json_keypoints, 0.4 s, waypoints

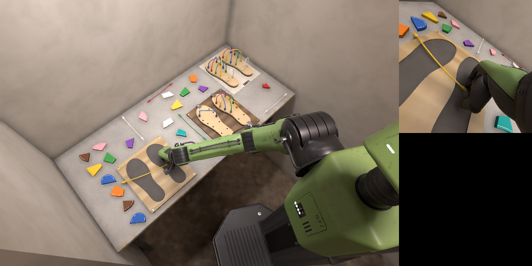R 429 -413 12, -1 11 -99, 51 -85 -10, 8, tips 17 31 107, 18 63 108, 7 43 74, -10 40 66. Base. Camera 393 54 1105, -12 -48 -87, -97 22 1
{"arm": {"points": [429.9, -425.8, 131.4, 422.0, -400.9, 13.4, 436.3, -424.7, 10.8], "thumb": [17.2, 30.5, 106.6], "index": [18.0, 63.3, 107.6], "middle": [6.6, 43.5, 74.2], "ring": [-10.0, 40.1, 65.6]}, "base": [0.0, 0.0, 0.000]}

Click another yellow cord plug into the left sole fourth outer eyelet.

{"arm": {"points": [428.2, -422.2, 129.8, 421.6, -399.9, 11.5, 433.7, -420.1, 9.4], "thumb": [17.2, 35.5, 106.6], "index": [18.0, 58.3, 107.6], "middle": [6.6, 43.6, 73.7], "ring": [-10.0, 40.1, 65.5]}}
